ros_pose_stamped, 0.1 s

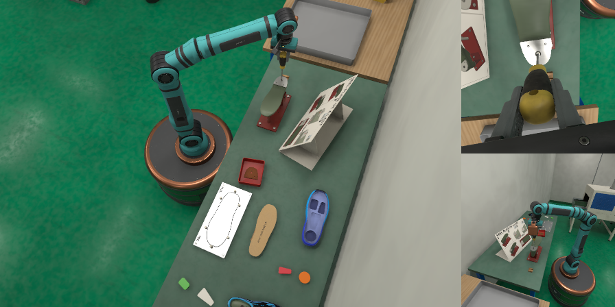R 537 256 320, 0 2 -100, -100 0 0, 31. Base. Camera 750 -811 1588, -21 38 -90, 95 31 -9
pose: {position: {x: 0.5371, y: 0.2565, z: 0.3199}, orientation: {x: -0.707, y: 0.707, z: 0.006, w: 0.007}}
gripper: {position: 0.0312}
base: {forward: 0.0000, left: 0.0000, turn_left: 0.000}

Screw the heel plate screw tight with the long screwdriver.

pose: {position: {x: 0.5375, y: 0.2560, z: 0.3167}, orientation: {x: -0.474, y: 0.881, z: 0.006, w: 0.004}}
gripper: {position: 0.0215}
